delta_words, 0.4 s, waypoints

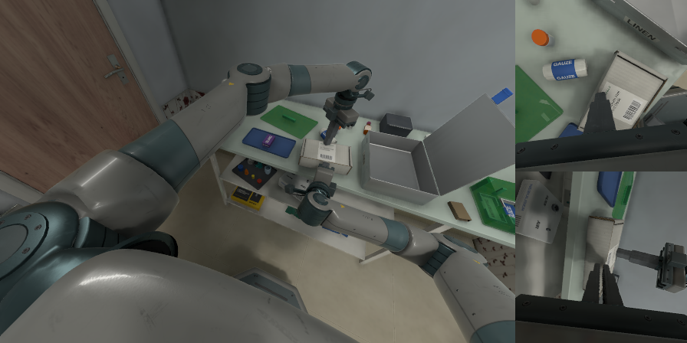R 256 501 421, 42 34 84, 10 -94 33, 7. L 293 488 549, 0 100 0, 32 0 -95, 0. Base. Camera 1267, 0 78 62, 100 0 0

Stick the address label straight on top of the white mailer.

R right 4 down 7 away 11 tipaway 0 open 2 L down 3 tipaway 0 B500500500
